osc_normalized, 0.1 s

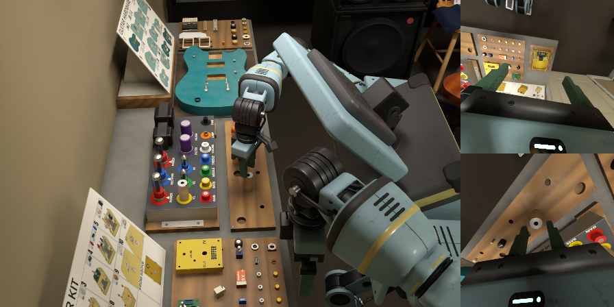R 421 -218 89, 0 0 -100, 43 90 0, 37. L 315 295 361, 0 0 -100, 0 100 0, 110. Base. Camera 404 811 1081, 5 -74 -67, -100 -5 -2

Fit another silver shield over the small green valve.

[-0.004, -0.001, 0.000, 0.000, 0.000, 0.000, 0.32, 0.000, 0.000, 0.000, 0.000, 0.000, 0.000, -1.00, 0.000, 0.000, 0.000]
